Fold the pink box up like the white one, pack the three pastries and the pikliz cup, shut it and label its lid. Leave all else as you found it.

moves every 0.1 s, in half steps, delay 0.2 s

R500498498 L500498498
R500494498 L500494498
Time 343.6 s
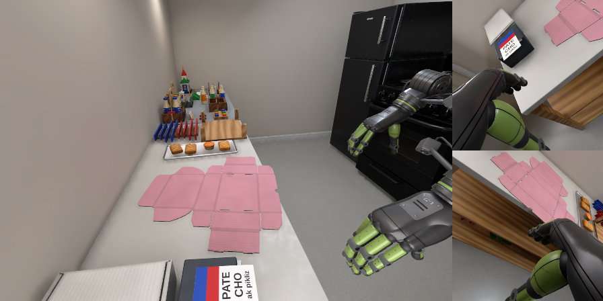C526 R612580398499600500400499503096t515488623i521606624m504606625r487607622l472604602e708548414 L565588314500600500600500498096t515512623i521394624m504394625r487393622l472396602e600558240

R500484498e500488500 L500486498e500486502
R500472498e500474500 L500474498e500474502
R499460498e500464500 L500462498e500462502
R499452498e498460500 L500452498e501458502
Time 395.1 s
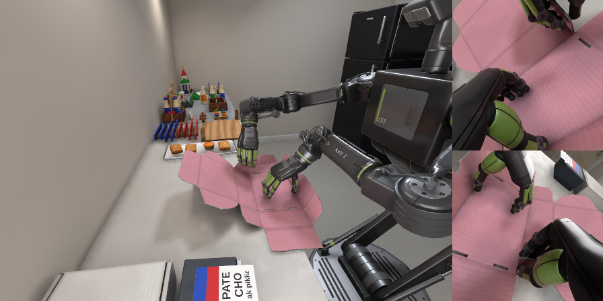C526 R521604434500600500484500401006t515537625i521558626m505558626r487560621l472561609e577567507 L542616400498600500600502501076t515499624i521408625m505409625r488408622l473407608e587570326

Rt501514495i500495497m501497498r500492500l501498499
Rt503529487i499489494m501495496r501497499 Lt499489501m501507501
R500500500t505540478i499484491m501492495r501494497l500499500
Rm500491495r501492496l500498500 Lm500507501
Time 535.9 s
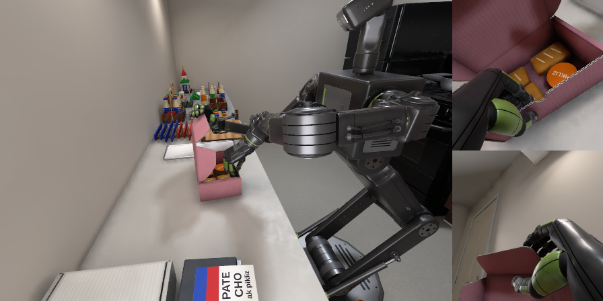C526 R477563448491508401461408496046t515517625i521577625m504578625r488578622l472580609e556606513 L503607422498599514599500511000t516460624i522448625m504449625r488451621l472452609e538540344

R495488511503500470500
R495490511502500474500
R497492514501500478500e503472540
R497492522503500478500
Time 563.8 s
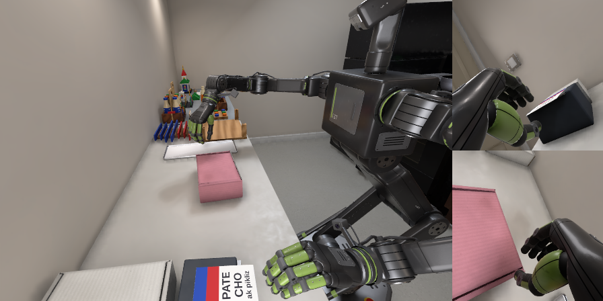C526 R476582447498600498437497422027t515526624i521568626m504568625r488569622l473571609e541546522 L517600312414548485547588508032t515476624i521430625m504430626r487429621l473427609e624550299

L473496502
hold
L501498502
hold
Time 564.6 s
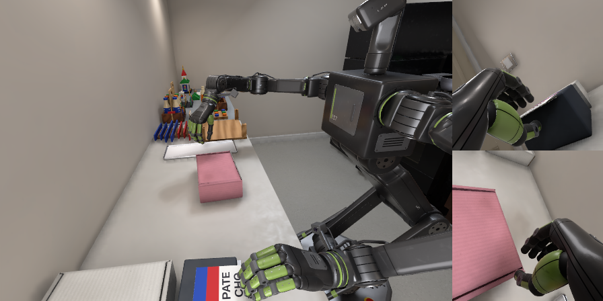C526 R476582447498600498437497422027t515526624i521568626m504568625r488569622l473571609e541547523 L507601312413547484546588508028t515475624i521432625m504433625r487432622l473430609e611549300

L502496500t500496500i500504500m500504500r500505500l500505500
Lt500496500i500505500m500505500r500505500l500505500
Lt500496500i500505500m500505500r500505500l500505500
Lt500496500i500505500m500505500r500505500l500505500
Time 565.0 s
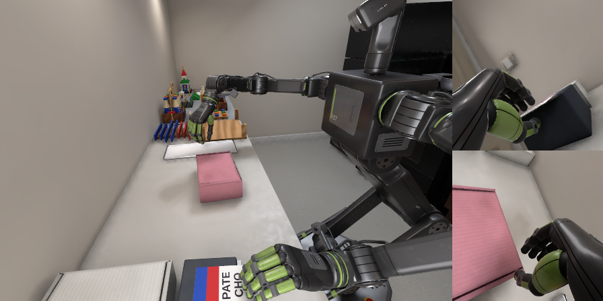C526 R476582447498600498437497422027t515526624i521568626m504568625r488569622l473571609e541547523 L507601312413547484546588508018t515471624i521437625m504439625r487438622l473436609e611549300

Lt500496500i500505500m500505500r500505500l500505500
Lt500496500i500505500m500505500r500505500l500505500
Lt499496500i500505500m500499500r500505500l500505500
Lt499496500i500506500m500499499l500504500
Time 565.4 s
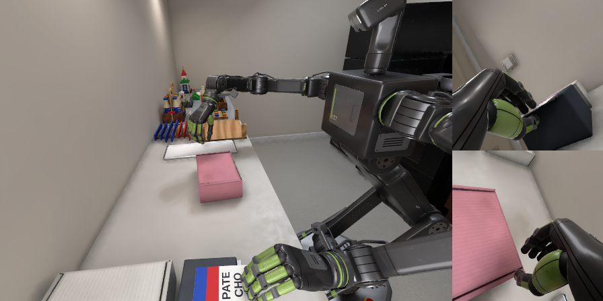C526 R476582447498600498437497422027t515526624i521568626m504568625r488569622l473571609e541547523 L507600312413547484546588508008t516466624i521443626m504444626r487445622l473442609e611549300

Lt500495500i500500499r500501500
Lt500495500i500500499
Lt500494500
Lt501495498i499507498m500501499r501503499l500502500
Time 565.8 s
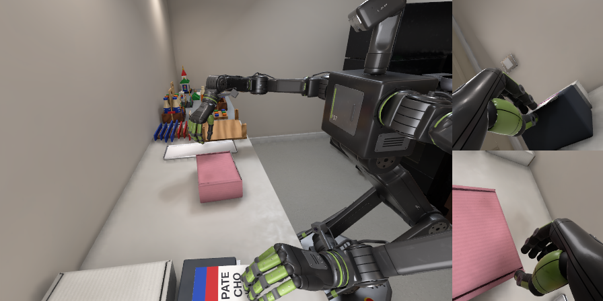C526 R476582447498600498437497422027t515526624i521568626m504568625r488569622l473571609e541547522 L507600312413547484546588508003t515462625i521445626m504443625r487447622l473447609e611549300

Lt501491496i499511497m501503499r501504498
Lt502487494i499513496m501504499r501505498l500502500
hold
Lr500503499
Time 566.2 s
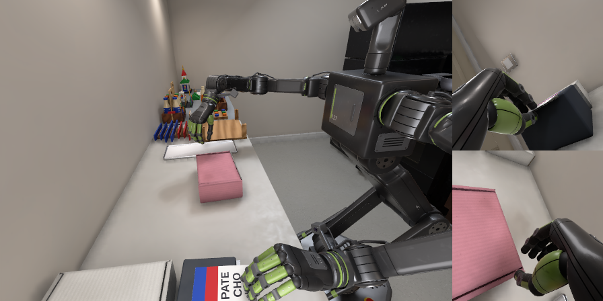C526 R476582447498600498437497422027t515526624i521568626m504568625r488569622l473571609e541547522 L507600312413546484546589508000t515460624i521446626m504444625r488447622l473449609e611549300

Lt501488496
Lr500504498
hold
hold
L510494502
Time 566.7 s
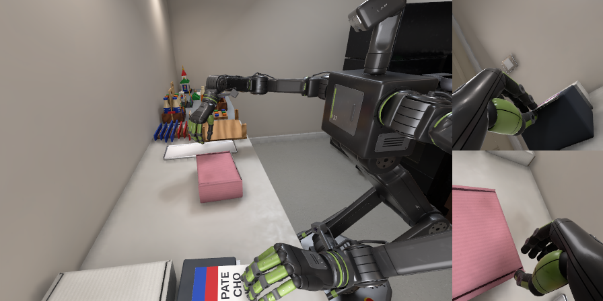C526 R476582447498600498437497422027t515526624i521568626m504568625r488569622l473571609e541547522 L507600312413546484545589508000t515459624i521446626m505445625r487447622l473449609e611549300

L520482503
L532468504
L542454504
L534432502m500503499r501502500l500501500
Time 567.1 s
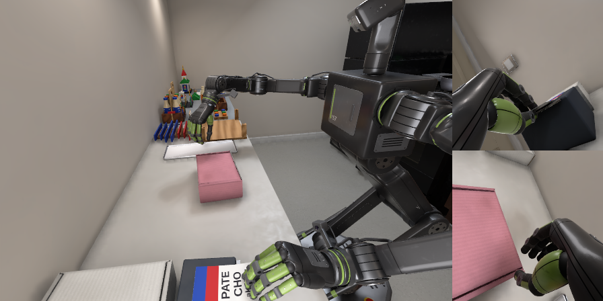C526 R475582447499600498437497422027t515526624i521568626m504568625r488569622l473571609e541547523 L508598312413547484546588508000t515459624i521447626m505445625r487448621l473449609e614549299

L522416501
L514412503e556492506
L510418509e536476505
L506442526500502500500
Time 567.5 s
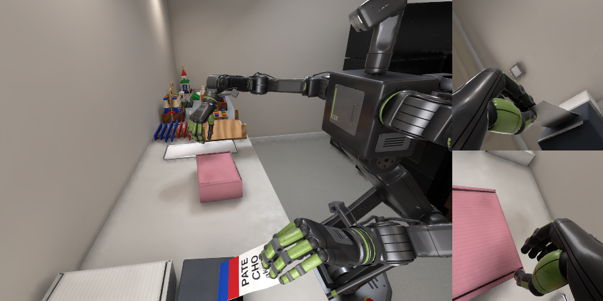C526 R476582447498600498437497422027t515526624i521568626m504568625r488569622l473571609e541547523 L515583312413547484546588509000t515458624i521448626m504445625r488450621l473450609e633553300

L500460541
L492482566
L486494589
L483502601
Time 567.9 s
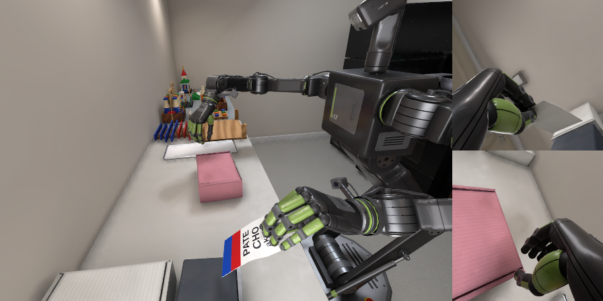C526 R476582447498600498437497422027t515526624i521568626m504568625r488569622l473571609e541546522 L516572318413547484546588508000t515458624i521448626m504445625r488450621l473450609e637550301

L481504602m500504498e400502496
L480504604e388502503
L482502605e379502513
L484500605
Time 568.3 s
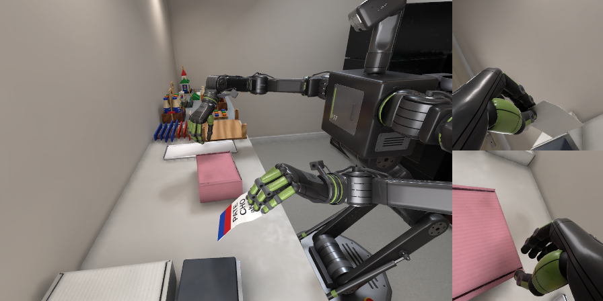C526 R476582447498600498437497422027t515526624i521568626m504568625r488569622l473571609e541547522 L511573340413547484546588508000t515458624i521448626m504445625r488450621l473450609e620549299

L483504603
L483502603
L483502603498498500500e373510565
L482502605e380514575
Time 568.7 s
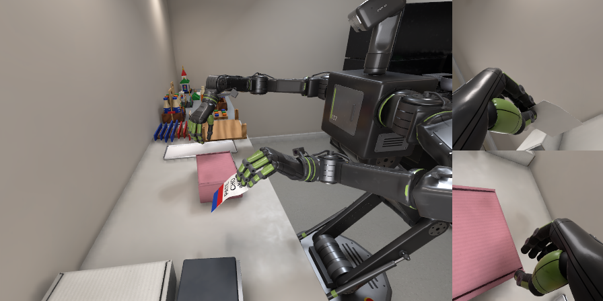C526 R476582447498600498437497422027t515526624i521568626m504568625r488569622l473571609e541547522 L506574362413547485546588509000t515458624i521448626m504445625r488450621l473450609e593550304

L482502605e393516583
L483504603e406518590
L483502603e419524595
L482502605e428520598
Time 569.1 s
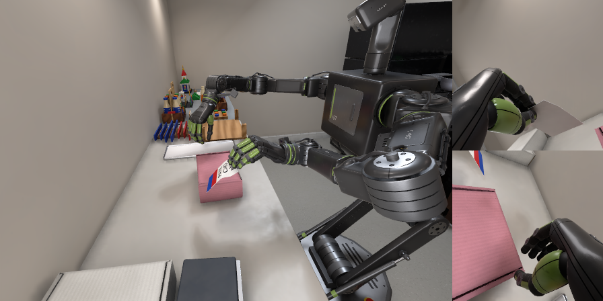C526 R476582447498600498437497422027t515526624i521568626m504568625r488569622l473571609e541547523 L502576385413547484546588509000t515458624i521448626m504445625r488450621l473450609e567553320

L481502602e440520601
L483500603e451518599
L483502601e461518600
L487502587e473516586
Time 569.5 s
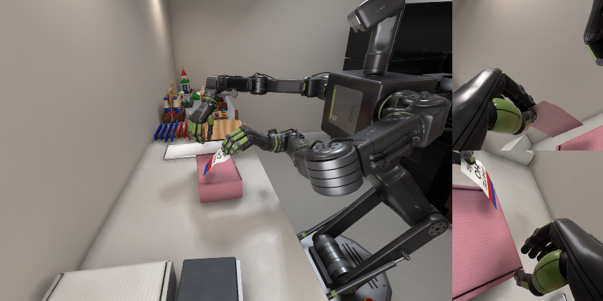C526 R476582447498600498437497422027t515526624i521568626m504568625r488569622l473571609e541547523 L497577407413547483546588509000t515458624i521448626m504445625r488450621l473450609e551558341

L490502567t503490496i499508497m500505497e482510564
L495500538
hold
hold
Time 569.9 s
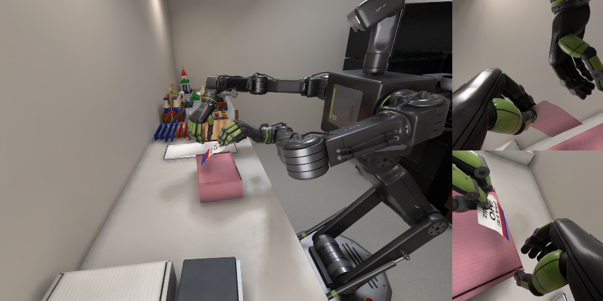C526 R476582448498600498437497422027t515526624i521568626m504568625r488569622l473571609e541547523 L493577425413547483546588509000t515458624i521448626m504446624r488450621l473450609e544561359

hold
hold
hold
hold
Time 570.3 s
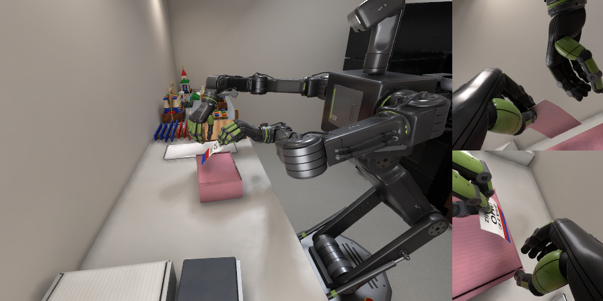C526 R476582448498600498437497422027t515526624i521568626m504568625r488569622l473571609e541547523 L493577425413547484546588509000t515459624i521448626m504446624r488450621l473450609e544561361

L503498495
hold
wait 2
L496506499500490500500e502524517
R503500495 L490518500500480500500e503542530
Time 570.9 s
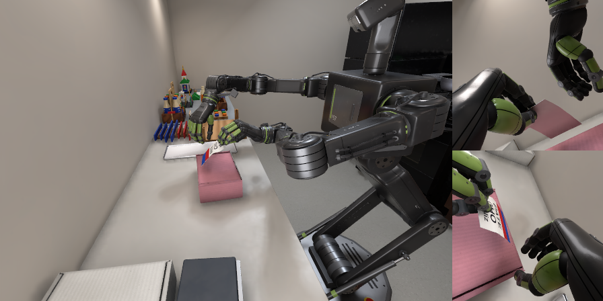C526 R476582448498600498437497422027t515526624i521568626m504568625r488569622l473571609e541547523 L493577425413547484546588509000t515459624i521448626m504446624r488450621l473450609e544561360

R503510470501494502500 L491526502502482500500e507552529
R502522441503488505500 L496528501501490502500e513552515
R501528420502484507500 L505536497e517552506
R503532412502482507500 L511542497500498500500e520554503
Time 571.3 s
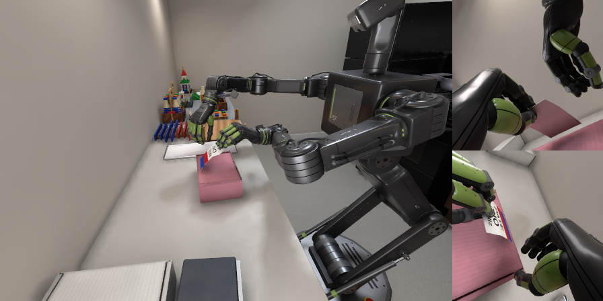C526 R476583445498600498439497421027t515526624i521568626m504568625r488569622l472571609e540547521 L492581425415547475545588514000t515459624i521448626m504446624r488450621l473450609e544569365

R504528425502484507500 L511544499e522554501
R503520445502490507500 L508540502e522548501
R503510472501494504500 L506522501e515528499
R504502491 L504506501
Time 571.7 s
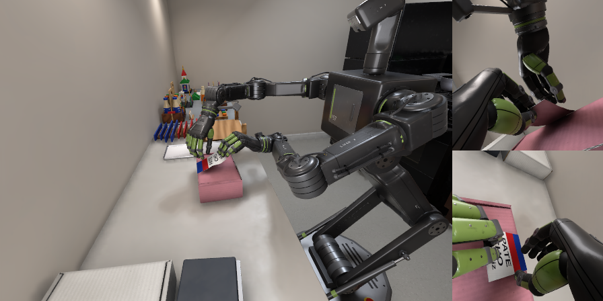C526 R476590428494600500449496414027t515526624i521568626m504568625r488569622l472571609e536550509 L493590425416547473545588514000t515459624i521448626m504446624r488450621l473450609e549580366

hold
hold
hold
hold
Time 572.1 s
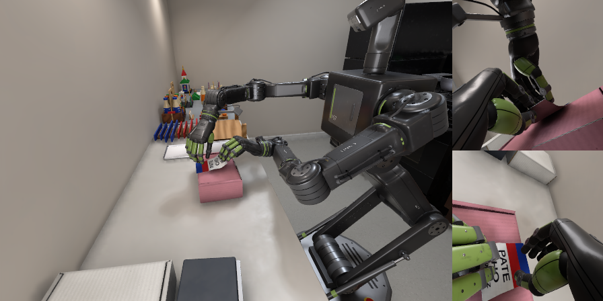C526 R476592425492600500451496413027t515526624i521568626m504568625r488569622l472571609e535551506 L493594425416547473545588514000t515459624i521448626m504446624r488450621l473450609e551584366

R502498499
R503498497
hold
Lt502490497m500503499
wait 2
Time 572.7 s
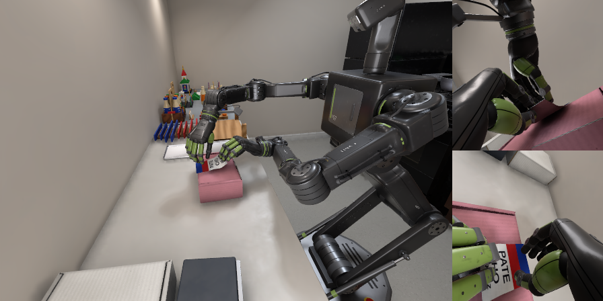C526 R476592424492600500451496413027t515526624i521568626m504568625r488569622l472571609e535551506 L493594425416547473545588514000t515459624i521448626m504446624r488450621l473450609e550584366

L509498506500494500500
L517498515500488500500e506520534
L518498517500486500500e509526539
R502500500 L516498512500488500500e508522533
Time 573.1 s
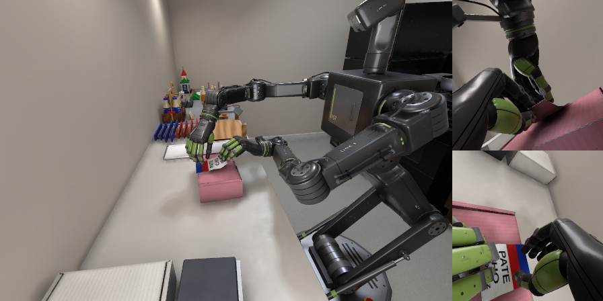C526 R476592424492600500451496413027t515526624i521568626m504568625r488569622l472571609e535551506 L494594425416547472545588515000t515459624i521448626m504446624r488450621l473450609e550584367

R502520499 L511498507500492502500
R503540495
R503542495
R502528499
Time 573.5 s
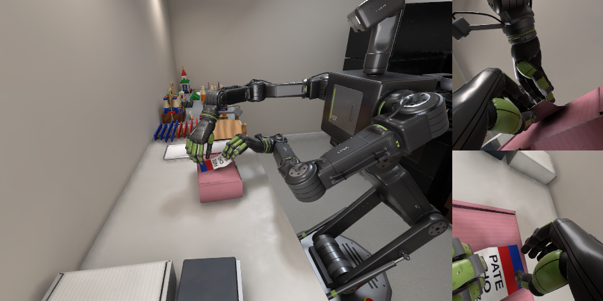C526 R476593424492600500451496413027t515526624i521568626m504568625r488569622l472571609e535552506 L497594428419547464543588519000t515459624i521448626m504446624r488450621l473450609e552589374

R502524500t500501501
R502524500t500502500i500498499
Rt501506499i500496499m500499500
Rt501511498i500494499m500498500
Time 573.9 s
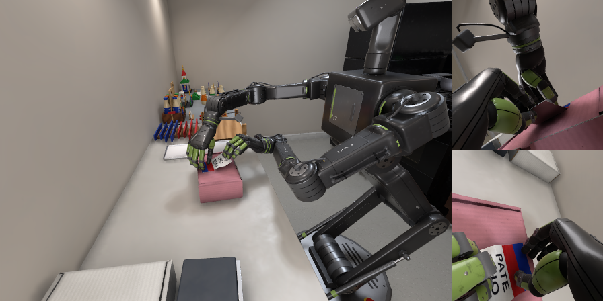C526 R476597424491600499451495413028t515525624i521568625m504568625r488569622l472571609e535554505 L497594428419546464542589519000t515459624i521448626m504446624r488450621l473450609e552589374

Rt501512498i500495499m500497499 Lt501492497i500506498
R500520498t501511498 Lt500497499i500502499m500501499
R500518498t501509499i500499500m500499500 Lt500501500i500499500m500499500r500499500l500499500
Rt500497501i500506501m500503501 Lt500503500i500497500m500496500r500496500l500496500
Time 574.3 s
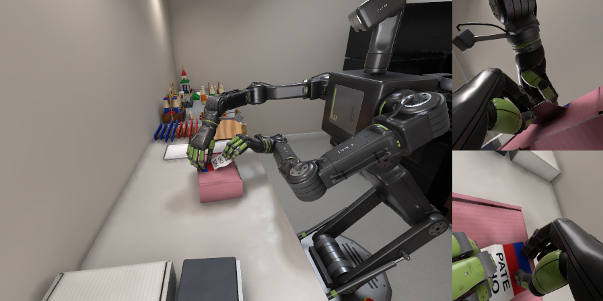C526 R476597424492600500451496413022t515527623i521563624m504566625r488569622l472571609e535554505 L497594428419546464542589519000t515459624i521448626m504446624r488450621l473450609e552589374

Lt500505500i500495500m500495500r500494500l499495500
Rt500496502i500507502 Lt500513500i500485501m500489501r500486500l499485500
Rt501496501 Lt500514500i500488500l500488500
Rt501497501i500504501 Lt500512500r500491500l500491500
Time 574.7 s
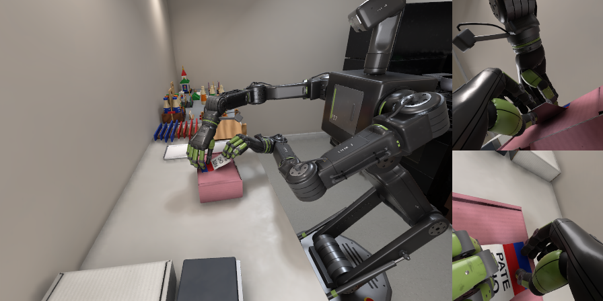C526 R476597424492600500451496413024t514527623i521565624m504567625r488569622l472571609e535554505 L497594428419546464543589519004t515463624i521445625m504443624r488447621l473447609e552589374

R500498498t501497501 Lt500507499l500494500
Ll500496500
R502500499i501503500 Lt500501499
Rt500501500i500499500 Lt500499500
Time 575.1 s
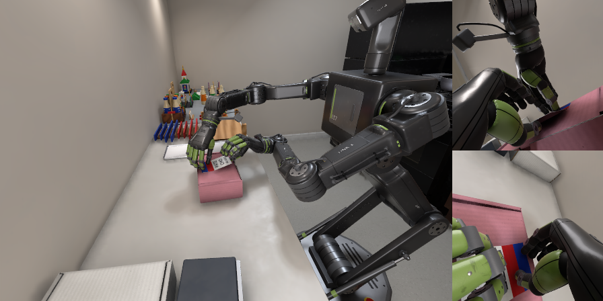C526 R476597424492600500451496413027t515526624i521568625m504568625r488569622l472571609e535554505 L497594428419546464542589519029t515477624i521434626m504434625r488434621l472434609e552589374

R504500501 Lt500497500
Rt500501500i500498500 Lt500497500
Rt500501500 Lt500497500
R502504500 Lt500497501
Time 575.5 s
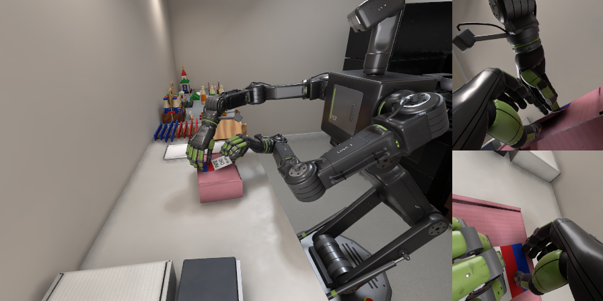C526 R476597423492600500451496413029t515525625i521569626m504568625r488569622l472571609e535554505 L497594428419546464542589519029t515477624i521434626m504434625r488434621l472431609e552589374

R504514501t500501500 L508498500t500497501
R505522503t500502500 L514498501e510516500
R503524503 L516500502t499498500e514522501
Rt501501500 L520498503e512518501
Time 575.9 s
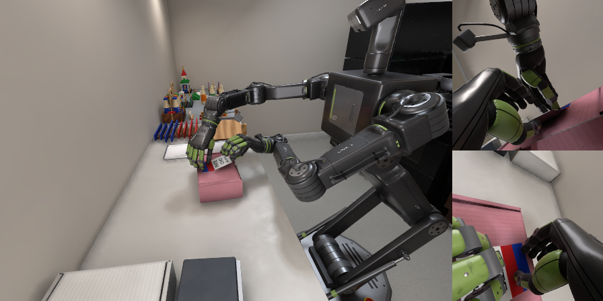C526 R476597424492600500451495413028t515525625i521568626m504568625r488569622l472571609e535554505 L497594428419546464542589519026t516474625i521434626m504434625r488434621l472431609e552589374

L524496504t498498499e510514502
Rt500501500 L526496504t497498499e510516502
L530496505e514520503
Rt497502500 L532496506502504499500t496499499e517524498
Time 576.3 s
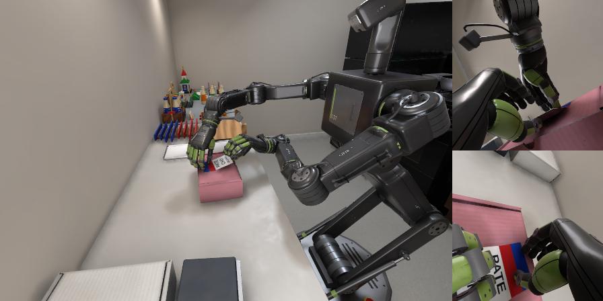C526 R476597424492600500451496413027t517525624i521568626m504568625r488569622l472571609e535554505 L500594428419546464542589519024t517473625i521434626m504434625r488434621l472431609e555592374

Rt496502500 L533500502501514494500t498500499e523526481
Rt496502500 L528506497502522490500t500501500e528530462
R500524502502500500500t495501500 L528506495502528490500t501501500e532530452
L530506495502530490500e533528448
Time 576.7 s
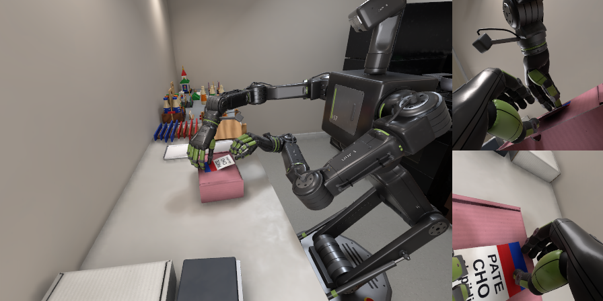C526 R477597424492600500451496413027t518526624i521568626m504568625r488569622l472571609e535555505 L506594430418548468545588517023t514471624i521434626m504434625r488434621l472431609e558597373

Rt495501500 L532504496503532488500e536524447
Rt495501500 L532504497503530488500e535518449
Rt494501500i500499499 L528504497502526492500e525508457
L519504498501518494500e513500466
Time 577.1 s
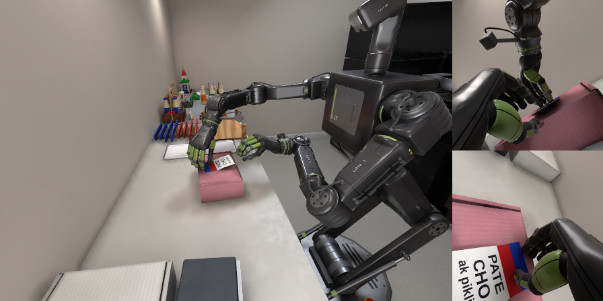C526 R477597424492600500451496413027t517526624i521568626m504568625r488569622l472571609e535555505 L513595430418555488555583508024t515472624i521434626m504434625r488434621l472431609e566603362

L508504500501510496500
Ri500501500
R495522505500500500500i500501501
Rt495500500 L496500499
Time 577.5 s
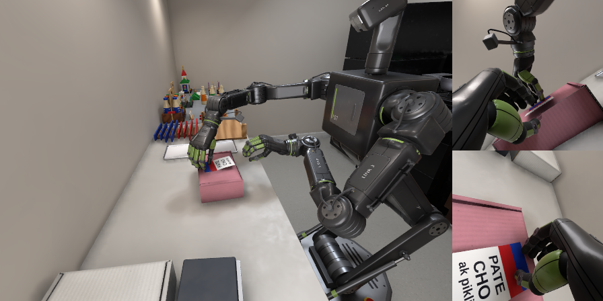C526 R477597423492600500451496413026t515526624i521567625m504568625r488569622l472571609e535554505 L518596430419559500559581500024t515472624i521434626m504434625r488434621l472431609e569604355

hold
hold
hold
L496500499
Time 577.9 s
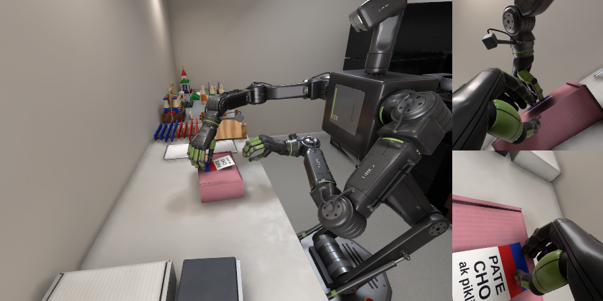C526 R477597423492600500451496413026t515526624i521567625m504568625r488569622l472571609e535554505 L518596430419559500559581500024t515472624i521434626m504434625r488434621l472431609e569604355

L494502501
Ri500502500 L494502501
hold
hold
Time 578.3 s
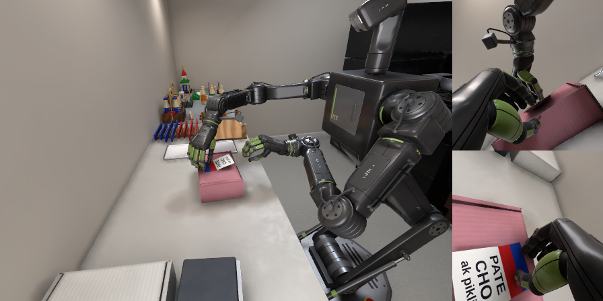C526 R477597423492600500451496413026t515526624i521567625m504568625r488569622l472571609e535554505 L517597430419559500559581500024t515472624i521434626m504434625r488434621l472431609e569604355

Rt495500500 L498500500
hold
Ri500501501
hold
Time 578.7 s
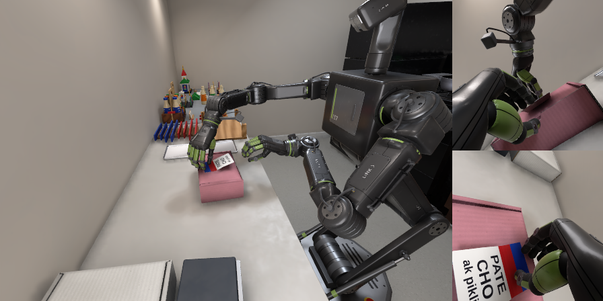C526 R477597423492600500451496413027t515526624i521568625m504568625r488569622l472571609e535554505 L517597430419559500559581500024t515472624i521434626m504434625r488434621l472431609e569604355

R497522505502500500500 L498506500498502500500
R499522504507500496500 L497528497499512496500
R501522504512498495500 L497544495500520492500
Rt500499501i500502501 L498544491500520492500
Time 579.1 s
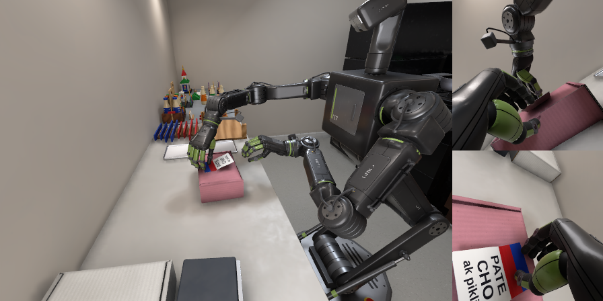C526 R477597423492600500451496413026t514526624i521567625m504568625r488569622l472571609e535554505 L517597430419559500559581500024t515472624i521434626m504434625r488434621l472431609e569604355

R502520507507500498500t504500500i501503501 L493536494499516494500e505484462
R504514509 L478524497499510496500
R510512511505498497500t503500500i501504501 L472512497
R522512512505494497500 L482504498
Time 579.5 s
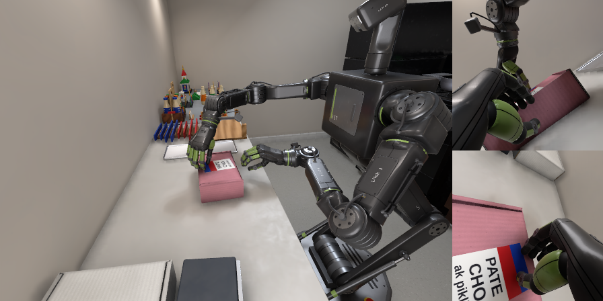C526 R477597423494600503451500413026t512526625i521566625m504568625r488569622l472571609e534553503 L516606429423563511563577491024t515472624i521434626m504434625r488434621l472431609e572602345

R532512512505492497500
R540512514504490499500 Lr499497501
R538512513504490499500i500498500 Lr499497502
R536512513505490497500i500497500 Lr499496502
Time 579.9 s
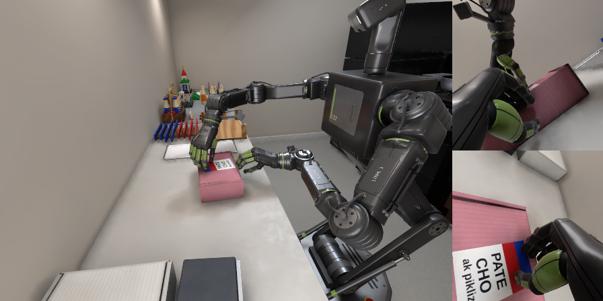C526 R480597425494600504454501411029t515526625i521571626m504568625r488569622l473571609e535553506 L512608429424564512563577490024t515472624i521434626m504434625r488436620l472431609e572600344

R532512512503492497500i500496500
Lr499495501
Ri502494499
R507510504505498497500i501494499
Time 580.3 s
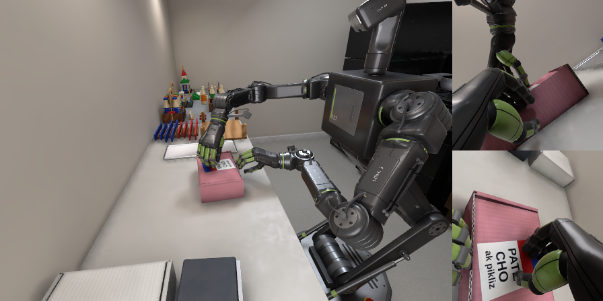C526 R486597427493600503460500409030t515525625i520573626m504568625r488569622l472571609e537554511 L512608429424564512563577490024t515472624i521434626m504434625r488435621l472431609e572600344

Lr500495501
Ri501495499 Lr500494502
R507510504502498499500
R520510509500492500500 Lr499494502
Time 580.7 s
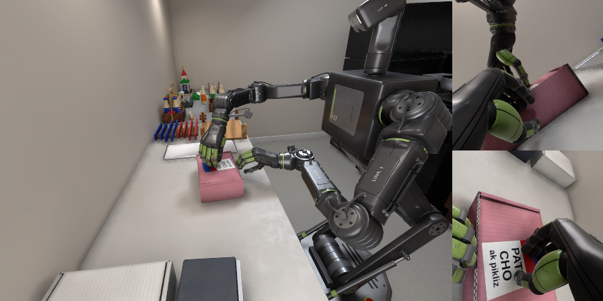C526 R487597427494600504460501408028t515525625i521569626m504568625r488569622l472571609e537554511 L512608429424564512563577490024t515472624i521434626m504434625r488435621l472431609e572601344

R532508514498488501500i500498500
R535508515498486501500e510502527 Lr499493501
R536508513500486500500i500500501
R536508511500488498500i500501501
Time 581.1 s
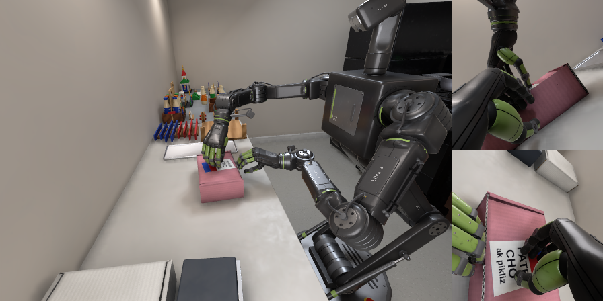C526 R490598428493600502465499406025t514526625i522565625m504568625r488569622l472571609e538556515 L512608429424564512563577490024t515472624i521434626m504434625r488434622l472431609e572601344

R531506510500490498500t502498500i500502501
R519506507i500503500 Lr499493502
R510506502502496499500
Ri500502500
